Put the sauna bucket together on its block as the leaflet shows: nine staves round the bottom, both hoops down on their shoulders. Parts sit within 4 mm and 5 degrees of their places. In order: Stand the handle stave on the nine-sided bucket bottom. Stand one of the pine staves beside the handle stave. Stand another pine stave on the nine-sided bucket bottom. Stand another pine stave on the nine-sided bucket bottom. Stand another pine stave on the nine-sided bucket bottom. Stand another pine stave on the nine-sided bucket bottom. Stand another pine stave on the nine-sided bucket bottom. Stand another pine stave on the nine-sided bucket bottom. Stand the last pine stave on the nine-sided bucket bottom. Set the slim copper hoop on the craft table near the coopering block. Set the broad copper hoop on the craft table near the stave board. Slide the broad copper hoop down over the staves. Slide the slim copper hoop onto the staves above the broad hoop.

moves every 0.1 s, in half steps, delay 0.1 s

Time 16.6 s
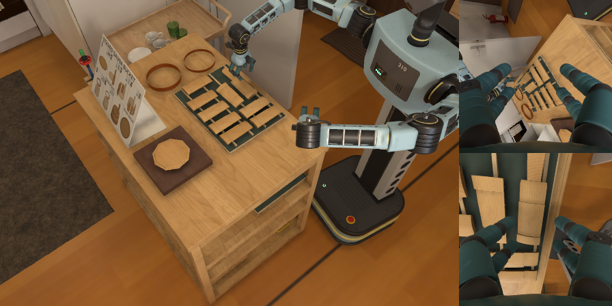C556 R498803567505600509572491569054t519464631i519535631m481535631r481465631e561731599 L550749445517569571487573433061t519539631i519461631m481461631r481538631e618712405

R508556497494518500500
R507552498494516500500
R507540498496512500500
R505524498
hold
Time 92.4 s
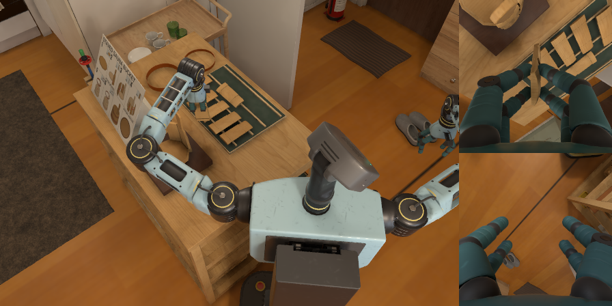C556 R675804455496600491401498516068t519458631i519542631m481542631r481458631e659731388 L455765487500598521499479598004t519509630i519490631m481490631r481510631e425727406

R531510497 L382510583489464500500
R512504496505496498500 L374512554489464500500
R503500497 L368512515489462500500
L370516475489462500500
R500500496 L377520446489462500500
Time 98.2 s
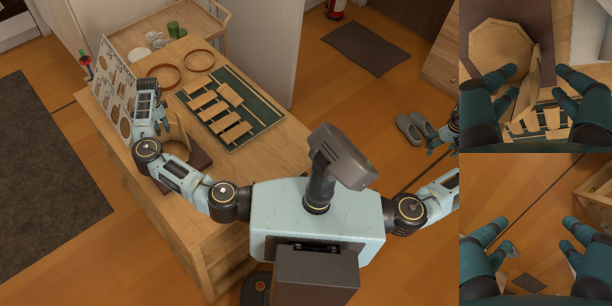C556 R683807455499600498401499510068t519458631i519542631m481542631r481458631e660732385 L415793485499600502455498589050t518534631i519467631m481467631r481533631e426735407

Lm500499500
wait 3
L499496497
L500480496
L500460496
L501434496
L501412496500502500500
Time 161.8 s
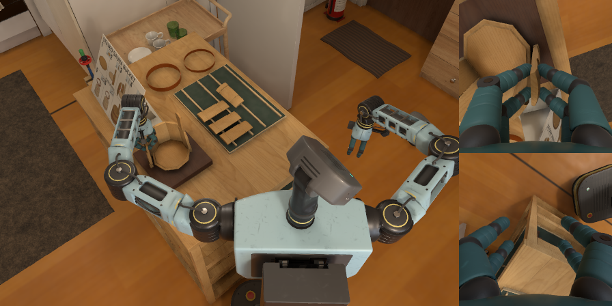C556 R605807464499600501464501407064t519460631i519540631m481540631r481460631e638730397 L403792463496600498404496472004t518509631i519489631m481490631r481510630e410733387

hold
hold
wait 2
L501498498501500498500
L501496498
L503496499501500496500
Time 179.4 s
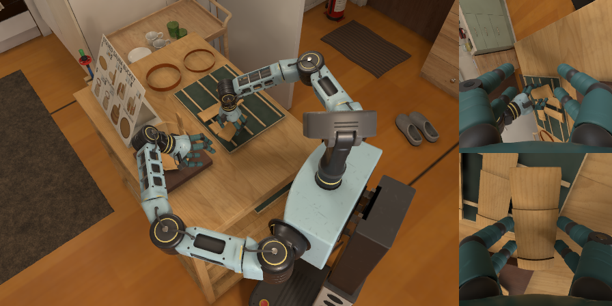C556 R485806492505600508585500447052t519466631i519534631m481534631r481466631e556729489 L463764430571567521435574481054t519535631i519465631m481465631r481535631e447734345

R480452473513452494500
R480452473512452496500
R480452473512452496500
R480452473512450496500
R482450474514450497500 L503498499
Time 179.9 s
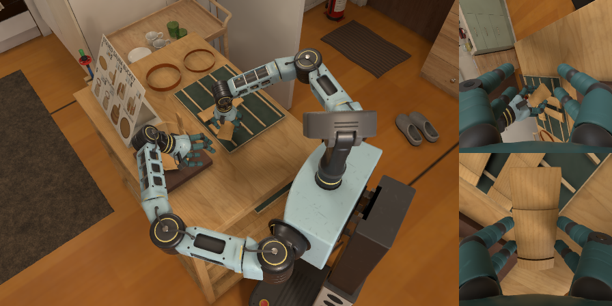C556 R481797487504598517597500477052t519466631i519534631m481534631r481466631e553725487 L463763430571567521435574481054t519535631i519465631m481465631r481535631e448734346

R482452474513450499500
R482452474513452501500e493472491
R482454474512452502500 L503500499
R482454474514452503500
R486456471513452505500
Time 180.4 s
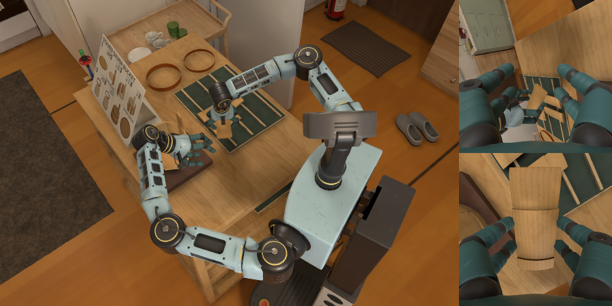C556 R477788483497596527599500511052t519466631i519534631m481534631r481466631e552720486 L463763430571567521435574481054t519535631i519465631m481465631r481535631e448735346

R488460470513452505500 L503498499
R491464467510452506500
R494468466510450506500
R497472464510450506500
R500476461512452507500 L503500499
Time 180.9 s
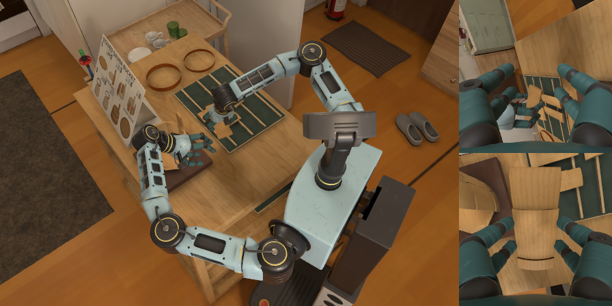C556 R474780477483593531590501544052t519466631i519534631m481534631r481466631e554716486 L463763431571567521435574481054t519535631i519465631m481465631r481535631e448735346

R503480460512452509500
R504484456512452509500
R507488455510450508500
R508492452510450508500e522494504
R511496450510450508500
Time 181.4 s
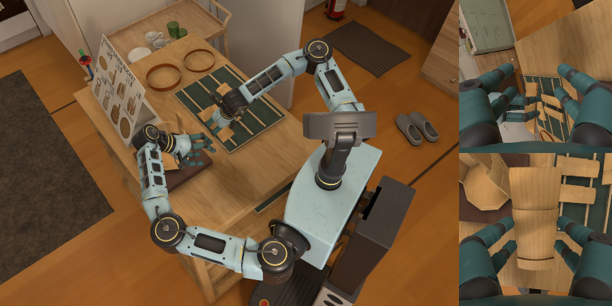C556 R474776469468590531570501571051t519466631i519534631m481534631r481466631e559715487 L463764431571567521435574481054t519535631i519465631m481465631r481535631e448735346

R514500447509452510500 L503498499
R516502446507452509500 L503498499500502500500
R516504446505452510500
R516504446504450512500
R516506446504450512500
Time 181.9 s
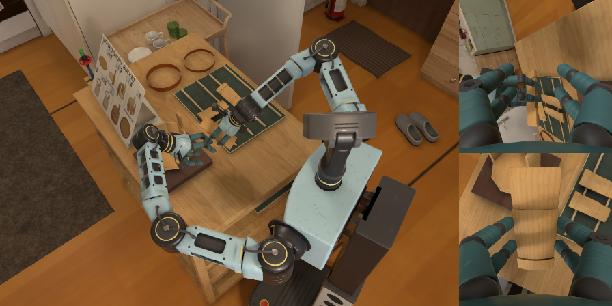C556 R476776459453585523543500590051t519466631i519534631m481534631r481466631e564715489 L463763431571567521435574481054t519535631i519465631m481465631r481535631e448735347

R518506447503450514500
R519504445501452513500
R517504444501452513500
R516504446501452513500
R516506446499450513500e530514505
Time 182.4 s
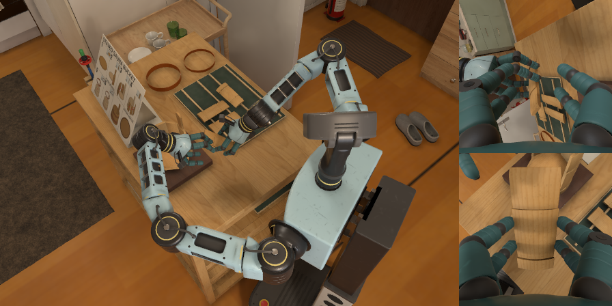C556 R479777449441580506511500599051t519466631i519534631m481534631r481466631e571718491 L463763431571567520435574482054t519535631i519465631m481465631r481535631e448735347

R516506448499450513500e528512505 L503500499
R514504452498456512500
R514502458498462510500
R509502471497474507500
hold
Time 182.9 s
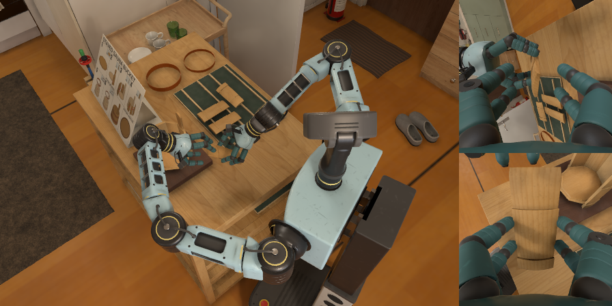C556 R481778439435575486479500598051t519466631i519534631m481534631r481466631e576721492 L463764431571567520435574481054t519535631i519465631m481465631r481535631e448735347

hold
hold
hold
L512508502t500495500i500505500m500505500r500495500
L521518506500502500500
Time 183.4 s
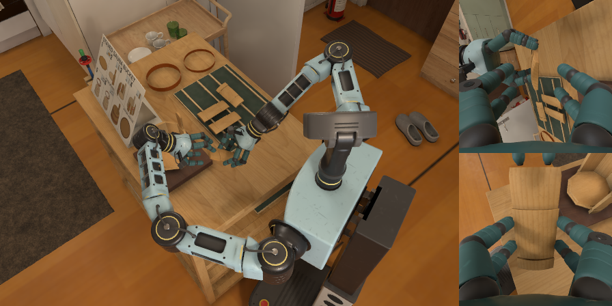C556 R482778437435574481473500596051t519466631i519534631m481534631r481466631e577722492 L463764431571567520435574481054t519535631i519465631m481465631r481535631e448735347

L531526510t500495500i500505500m500505500r500495500
L533528509t500495500i500505500m500505500r500495500
L528524505t500495500i500505500m500505500r500495500
L519516501t500495500i500505500m500505500r500495500
Lt500495500i500505500m500506500r500495500
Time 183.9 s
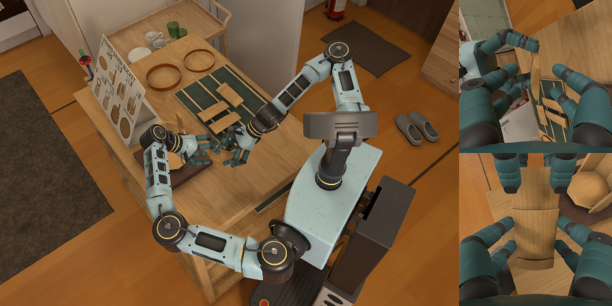C556 R482778437435574481473500596051t519466631i519534631m481534631r481466631e577722492 L468768433571567520435574482040t519528631i519471631m481472631r481529631e448737348

Lt500495500i500505500m500506500r500495500
Lt500495500i500505500m500506500r500495500
Lt500495500i500505500m500506500r500495500
Lt500495500i500505500m500506500r500495500
Lt500495500i500505500m500506500r500495500
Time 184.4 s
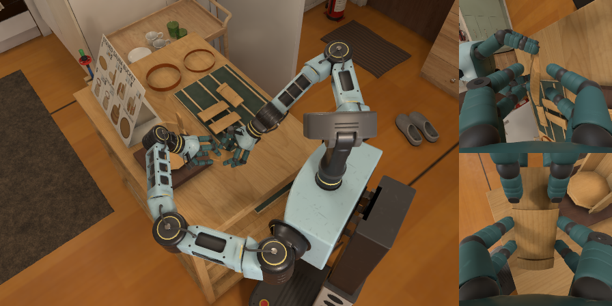C556 R482778437435574481473500596051t519466631i519534631m481534631r481466631e577722492 L469769433571567520435574482026t519520631i519478631m481480631r481522631e448737348

Lt500495500i500505500m500506500r500495500
Lt500495500i500505500m500506500r500495500
Lt500495500i500505500m500506500r500495500
Lt500495500i500505500m500506500r500495500
Lt500495500i500505500m500503500r500495500
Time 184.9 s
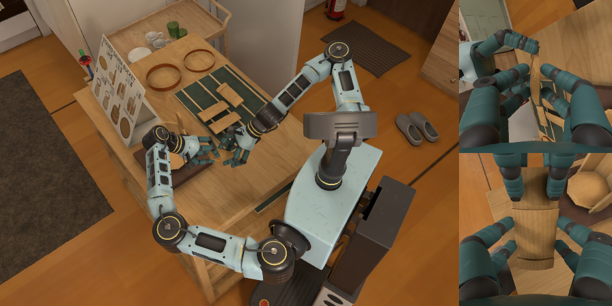C556 R482778437435574481473500596051t519466631i519534631m481534631r481466631e577722492 L469769433571567520435574482011t519513631i519485631m481488631r481515631e448737348

Lt500501500i500505500m500501499r500495500
Lt500498499i500502499m500504498r500498499
Lt500492496i500510495m500514494r500490495
Lt500486494i500518491m500522490r500482491
Lt500483492i500523488m500526486r500477488
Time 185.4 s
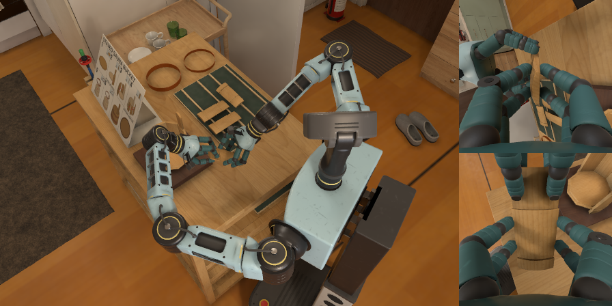C556 R482778437435574481473500596051t519466631i519534631m481534631r481466631e577722492 L469769433571567520435574482006t519511631i519489631m481489632r481512631e448737348

Ri500495500m500495500r500505500 Li500523488
R501496496t500501500i500498500m500498500r500502500 L501496498
R503494497t500499500i500501500m500501500r500499500 L501494498r500478488
R503492497t500496500i500503500m500503500r500497500 L501492496
R504488500t500494500i500505500m500505500r500495500 L501490496
R513478501t500492500i500508500m500508500r500492500 L501490496
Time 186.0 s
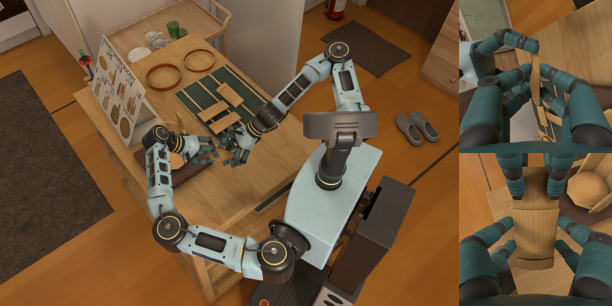C556 R482778437435574481473500596055t519465631i519536631m481536631r481465631e577722492 L469769433571567520435574482004t519510631i519490631m481491631r481511631e448737348

R525466508t500495500i500506500m500505500r500495500 L500490496
R532466527502496494500i500503500 L490486492500504500500
R532474551504494489500r500499500 L479480483499510504500
R516498581505490481500 L463478473499522508500
R499524607508486475500 L455480461498534512500
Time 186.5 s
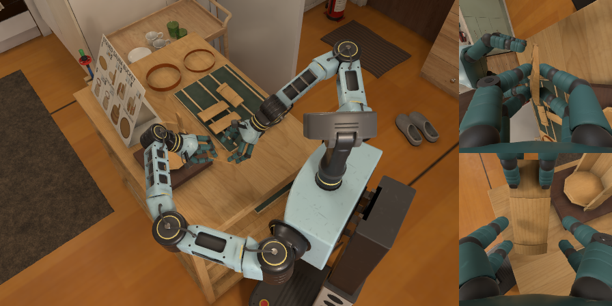C556 R486773440437575481472500596068t519458631i519542631m481542631r481459631e585721492 L468766432571568519435574483004t519510631i519490631m481491631r481511631e448736348

R485542623509484471500 L447482454498544516500
R480550629512484468500e469496503 L446482451497548518500
R480552629512484468500 L445482449499548519500
R482552630514484469500 L448480446502548518500e513464527
R480550629516484470500 L448480446502550518500e517454524
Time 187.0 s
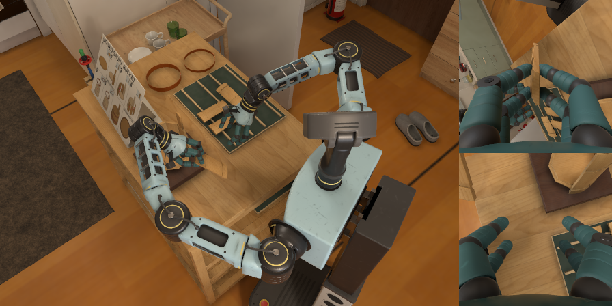C556 R484780464454587481462501593068t519458631i519542631m481542631r481458631e583722492 L457763424567575499425567501004t519510631i519490631m481491631r481511631e450731354

R479552631516484470500 L448482446504550519500e516442515
R479554631519484469500 L448482446504550519500e517434511
R479556631519484469500 L446482445505550519500e516430508
R481560628520482469500 L446480445506550517500e517438500
R482566619522482470500 L447480443508548518500e509448493
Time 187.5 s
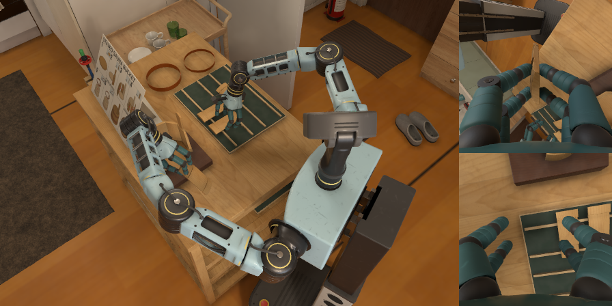C556 R480791491475596485452501587068t519458631i519542631m481542631r481458631e568723491 L447760414554582481423557528004t519510631i519490631m481491631r481511631e453720356

R483580600522482470500 L447480443509548516500
R486590576523484473500 L447482443509548516500
R491584546519486477500 L447482443509548514500
R496568522517490483500 L449482444511548515500
R500542506 L449482444512550513500e496470460
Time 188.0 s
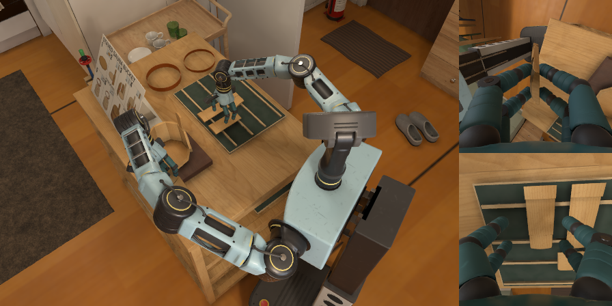C556 R477807510496600495442501581068t519458631i519542631m481542631r481458631e548731486 L436757403536589471431546556004t519510631i519490631m481491631r481511631e453712351

R502522501 L449482444515548512500e497468458
L449482444515548512500
R503504499 L448482446515548510500
L448482446515548510500
L448482446516548508500
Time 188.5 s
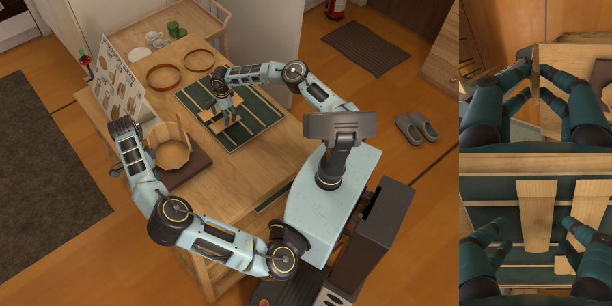C556 R476813511500600500440500580068t519458631i519542631m481542631r481458631e545734484 L425754392519594471450534580004t519510631i519490631m481491631r481511631e452706341

R501500496 L448482446517548506500
R501500496 L449482444517548506500
L447482443518548505500
R503500499 L447484443518548505500
L446484445516548502500
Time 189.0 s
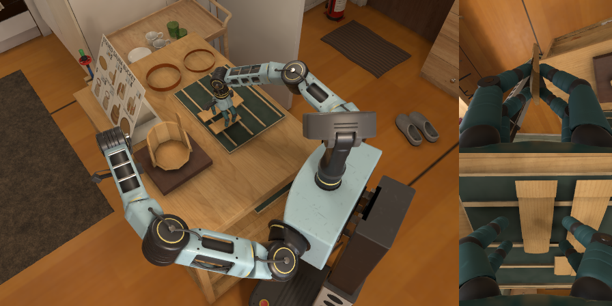C556 R476813511500600500440500580068t519458631i519542631m481542631r481458631e544734484 L414750382506597478478522595004t519510631i519490631m481491631r481511631e451705328

L446482445516548502500
L446480445517548500500
L448480446517548500500
L455484450515542499500
L463486458513534499500
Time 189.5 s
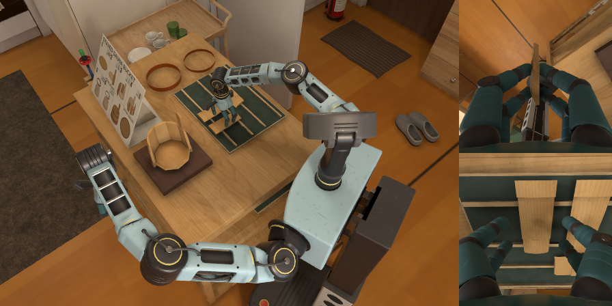C556 R476813511500600500440500580068t519458631i519542631m481542631r481458631e544734484 L403747371500599490511510599004t519510631i519490631m481491631r481511631e451706318

L477492472509522499500
L489494485504512500500
hold
hold
hold
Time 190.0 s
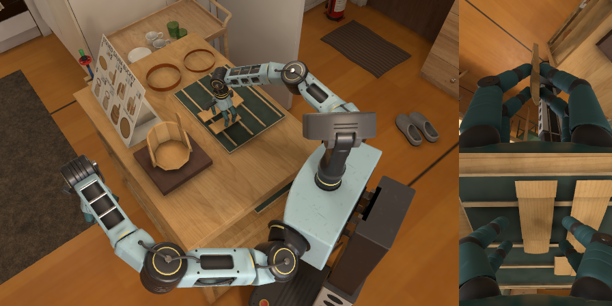C556 R476813511500600501440500580068t519458631i519542631m481542631r481458631e544734484 L397746366499600496526504596004t519510631i519490631m481491631r481511631e451708315

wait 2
Lt500486493i500523487r500477487
L504500501
R505498498
hold
L504498500
hold
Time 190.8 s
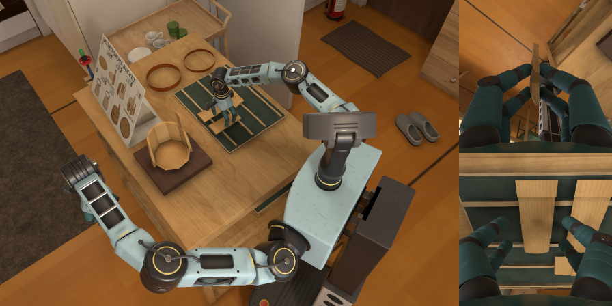C556 R476813511500600501440500580068t519458631i519542631m481542631r481458631e545734484 L397746366499600496526504596004t519510630i519490631m481491631r481511630e451708315

hold
R502512501
R501528503
R500542504
R501546503
R500544500500500500500
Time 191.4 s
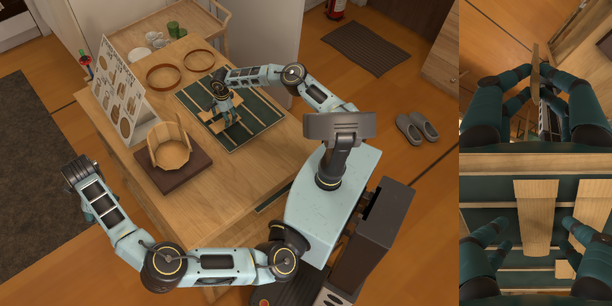C556 R476817512500600500440500580068t519458631i519542631m481542631r481458631e543736483 L397745366499600496526504596004t519510630i519490631m481491631r481511630e451708315

R503538499
R503526497
hold
hold
hold
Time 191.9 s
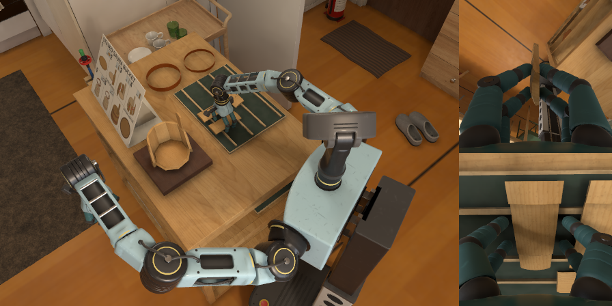C556 R476824512501600500440500580068t519458631i519542631m481542631r481458631e541741481 L397745366499600496526504596004t519510630i519490631m481491631r481511630e451708315

hold
Rt500512500i500488500m500489500r500512500
hold
Rt500503500i500497500m500497500r500503500
Rt500503499i500494499m500494499r500506499
Ri500493499m500494499
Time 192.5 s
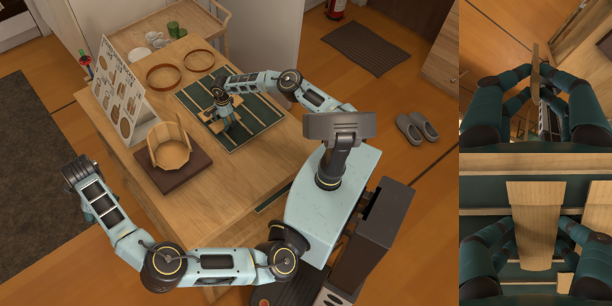C556 R476824512500600500440500580053t519466631i519535631m481535631r481466631e541741481 L397746366499600496526504596004t519510630i519490631m481491631r481511630e451708315

Rt500505499i500492499m500493499r500508499
hold
Rm500494499
hold
Ri500493499
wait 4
R503480499
R503462497500502500500
R503442493501510498500
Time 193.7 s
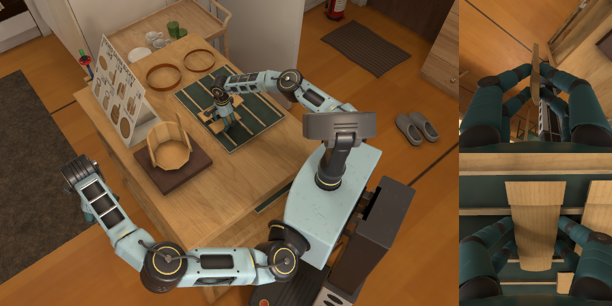C556 R476823512500600500440500580051t519467631i519534631m481533631r481467631e541741481 L397746366499600496526504596004t519510630i519490631m481491631r481511630e451708315

R504434484502522494500
R503436475503534493500
R503442471506542490500
R504450467504548489500
R504454467505550487500
